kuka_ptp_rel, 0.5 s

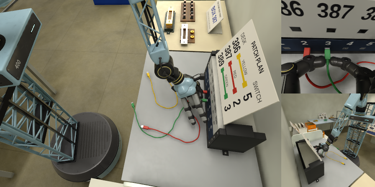R joints -11 70 -18 98 14 -26 105, 863 -108 907, 64 -27 -72, -34 -94 6, 7, tips 0 -17 157, 30 126 155, 0 13 160, -30 123 158. Torso joints 759. Camera 586 -493 1625, -2 55 -83, 99 -11 -9

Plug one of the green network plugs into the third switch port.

PTP_REL {A1 0.30, A2 0.42, A3 -0.03, A4 -1.37, A5 0.11, A6 0.92, A7 -0.29}
GRIP(0.0)
SET_ring({ring_x 0.0, ring_y 2.9, ring_z -3.0})
